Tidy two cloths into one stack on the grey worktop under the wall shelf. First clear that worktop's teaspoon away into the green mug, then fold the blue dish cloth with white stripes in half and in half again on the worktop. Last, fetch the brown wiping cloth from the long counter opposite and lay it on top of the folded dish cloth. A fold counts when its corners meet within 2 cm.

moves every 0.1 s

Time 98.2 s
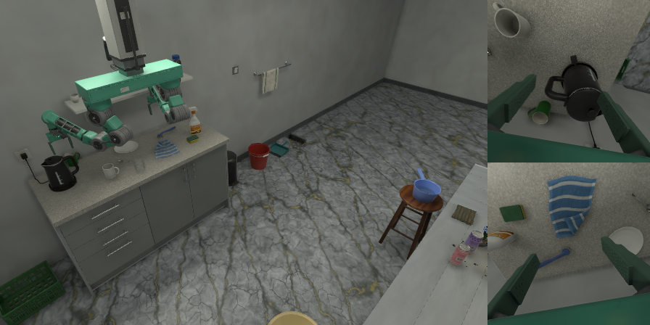C536 R318771801500600500428500431104e367744729 L187779671500600500428500431104e273745645

L500500500500500500460
L503503502500503500460
L509507505499507500460e506506499
Re500499500 L516512508498512500500e511510498
L520516511497516500460
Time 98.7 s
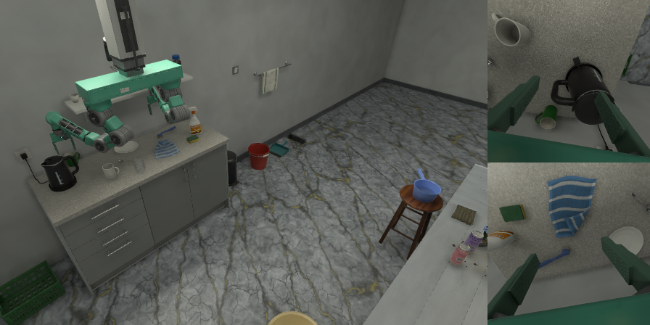C536 R318771801500600500428500431104e367744729 L192783674500600498420499441088e276747645

L523518513497518499460
L524519514497518499460
L523518513498518499460
L523518513498519499500
L522518513498519500500
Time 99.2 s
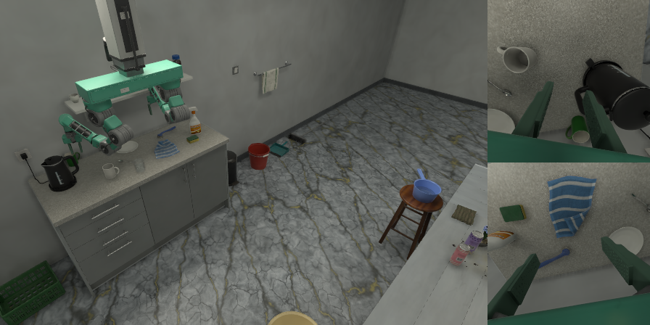C536 R318771801500600500428500431104e367744729 L204792681499600493404497471043e285751642

L523519513497519500500
L523519513497518499500
L523518513497518499500
L522518513498518499500
L523518513498519499500
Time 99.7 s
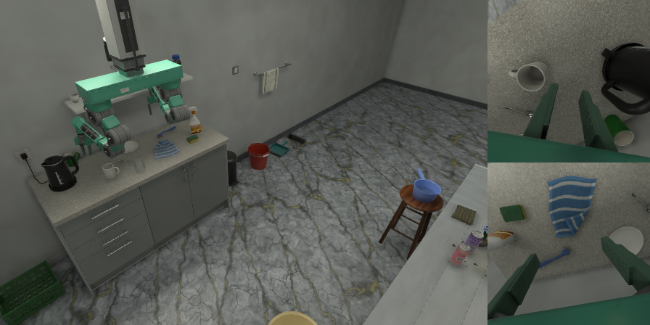C536 R318771801500600500428500431104e367744729 L216802688497599489400498505035e291753638

L523518514497519500500
L523518514497518500500
L522518514498518500500
L520516515498519500500
L520515516498519500500
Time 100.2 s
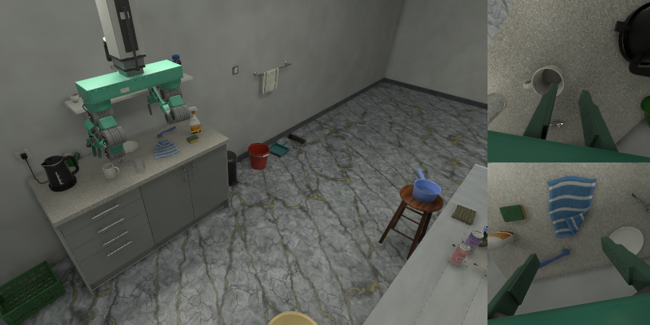C536 R318771801500600500428500431104e367744729 L228812695492599485408499540035e294755633

L519514517498518500500
L518513518498518501500
L517511520499519502500
L516510520499519502500
L515509521499518502500
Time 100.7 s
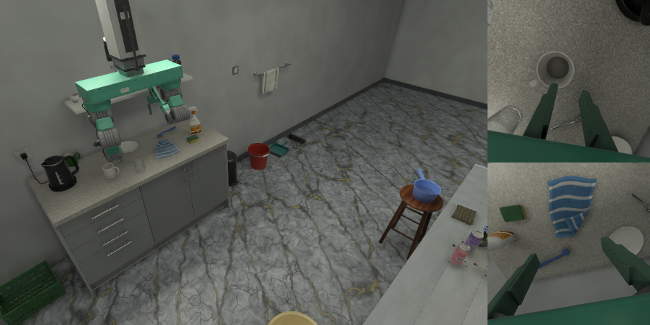C536 R318771801500600500428500431104e367744729 L237818705484598486427498568035e292756631

L514508522499518502500
L514507522499518502500
L514507522499519502500
L515508523499519502500
L515508523500518502500
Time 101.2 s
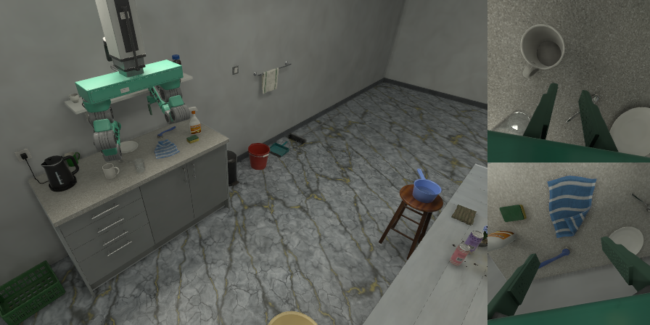C536 R318771801500600500428500431104e367744729 L245822717476597490455498589035e289758633

L515508523500518502500
L515507522499518503500
L515508523499519503500
L515508523499519502500
L515508523499519502500
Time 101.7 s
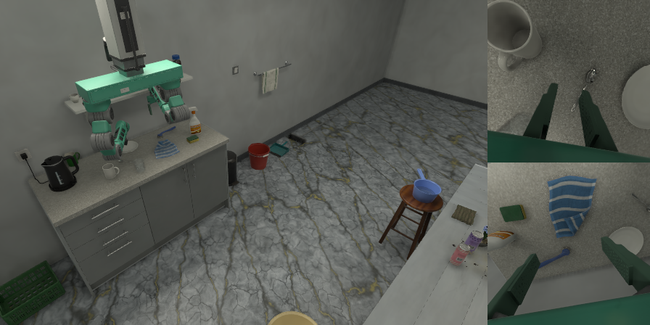C536 R318771801500600500428500431104e367744729 L253826729469595498487498599035e287760637

L515509523499519502500
L516511523499519502500
L513521520500516502500
L510536516500512502500
L506543508500507501500
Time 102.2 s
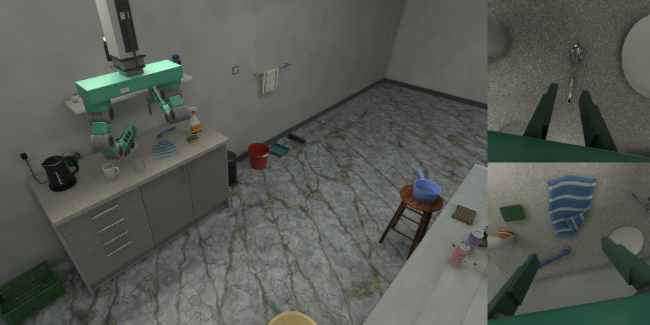C536 R318771801500600500428500431104e367744729 L260839740466594505516500599035e286763643

L502537504
L501525500
L500511500
hold
hold
L500500500500500500487
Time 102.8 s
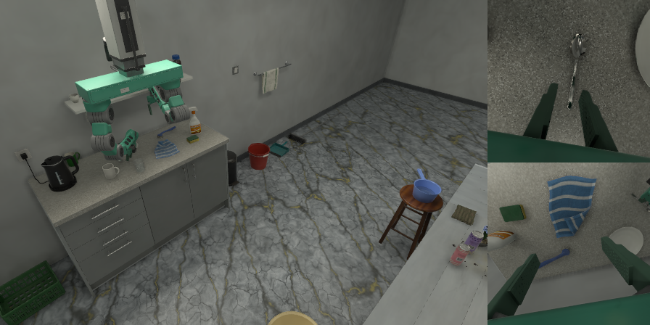C536 R318771801500600500428500431104e367744729 L260847740466594506517500599035e286765645

L502505503500497500500
L503511506500494500500
L504515507500493500500
L503517505500495499500
L502517502500497499500e500498510
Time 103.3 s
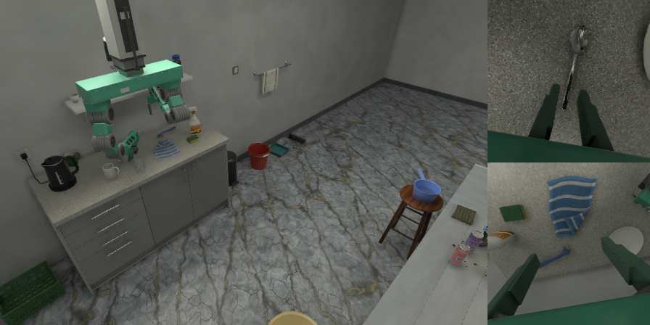C536 R318771801500600500428500431104e367744729 L261853743466594503508500600025e286766650

L501516500500499500475e500498507
L500510500e500500503
L500506500
L499503500
hold
